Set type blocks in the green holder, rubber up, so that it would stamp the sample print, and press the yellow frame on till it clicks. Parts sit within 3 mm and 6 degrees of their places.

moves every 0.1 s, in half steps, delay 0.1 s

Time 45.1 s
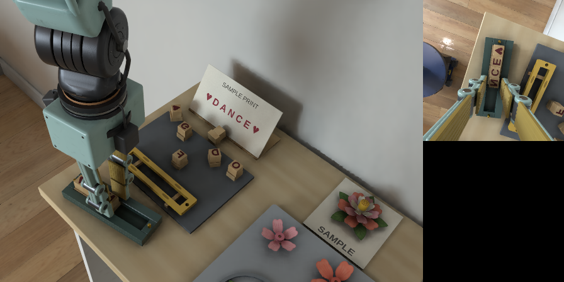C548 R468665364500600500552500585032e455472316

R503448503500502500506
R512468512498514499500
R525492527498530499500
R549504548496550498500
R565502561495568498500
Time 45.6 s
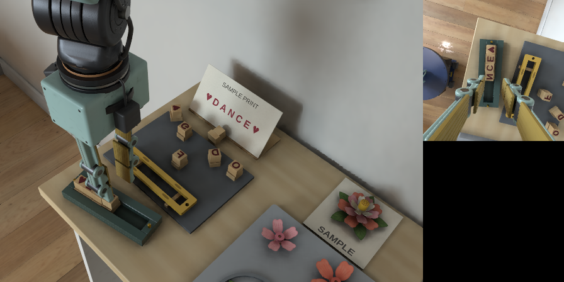C548 R471657367501600500562499579038e455469312

R572502574495580498500
R576502575495584496500
R580500577495584496500
R577502578495584496500
R577504578497584497500
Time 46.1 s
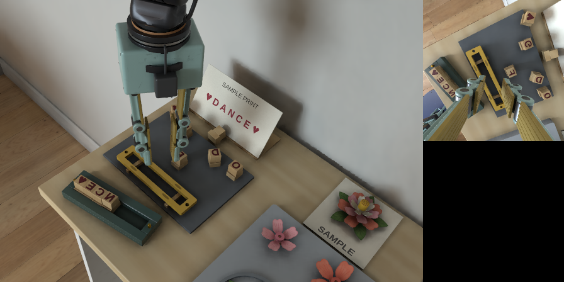C548 R493657388499600492600502508038e469484324

R577506578497584497500
R578508576496584498500
R574510574498582499500
R558512556500562500500
R537512536503538499500
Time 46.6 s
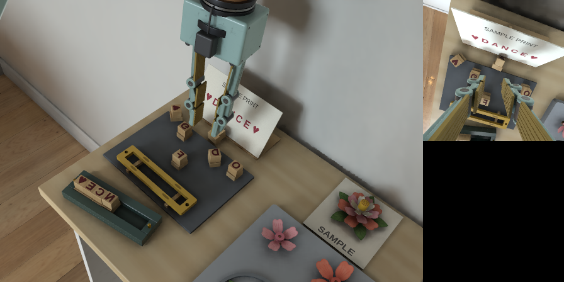C548 R512658406492599489580499439038e481499333

R516518518505518498500
R504522506
R499516502
R498506499
R499500497501500498500
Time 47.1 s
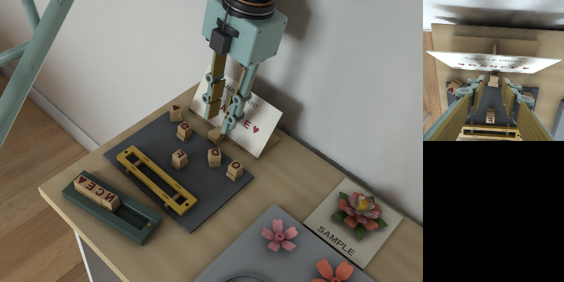C548 R517662412490599491567500426038e486505336

hold
R499500502
hold
hold
R500514500500496500497
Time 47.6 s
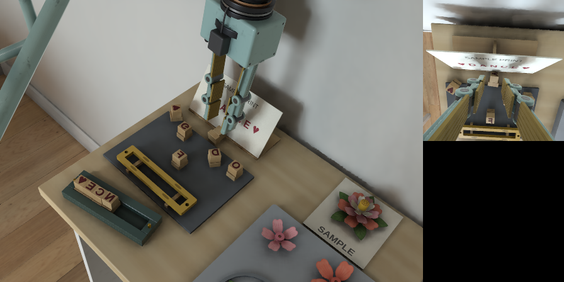C548 R517662411491599491567500426038e485505335

R500528500500494500500
R501536503500496500500
R502532501
R500524500
R500516500502500501475
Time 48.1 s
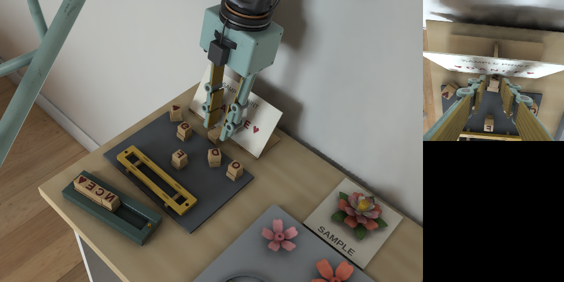C548 R517669412491599491569500428035e486509338

hold
hold
hold
R500500500
R498490499
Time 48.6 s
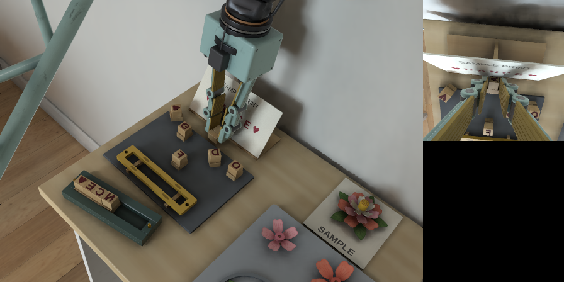C548 R517671412490599491569500428025e487510338

R497476497
R497458497
R497448497
R493460497501504498500
R488476497505510493500
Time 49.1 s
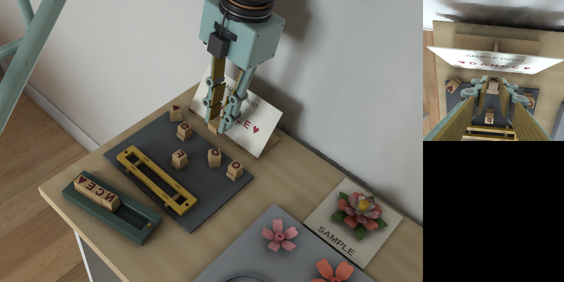C548 R516661411491599493568501427025e484502334

R480480496511520485500
R473472492517528477500
R471470491517530472500
R470476493514530473500
R471482496511528476500
